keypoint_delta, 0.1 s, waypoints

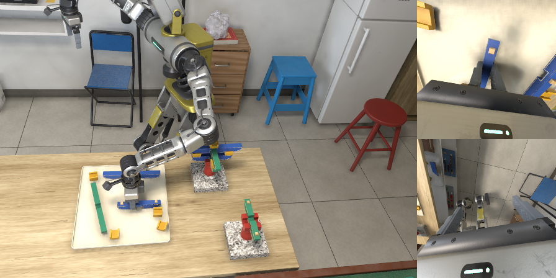R -506 861 1480, 0 100 0, -54 0 84, 110. L -173 1171 853, 1 100 0, -15 0 99, 19. Base. Camera 1204, 7 69 72, 100 -10 0

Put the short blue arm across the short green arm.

L500496500503500481497500519 B500500500
